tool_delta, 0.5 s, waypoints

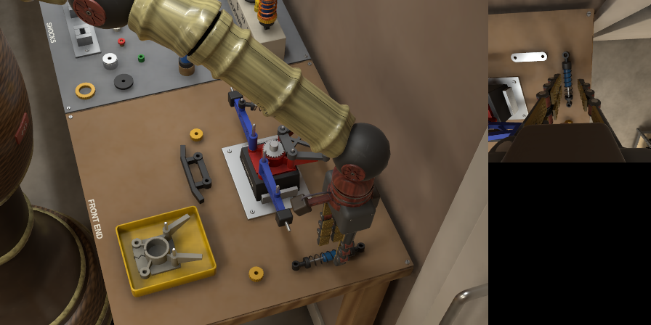R 184 1138 632, -1 100 1, 30 1 -95, 33. Camera 1191, 2 82 58, 100 -2 0

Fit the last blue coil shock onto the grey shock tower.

R500497500
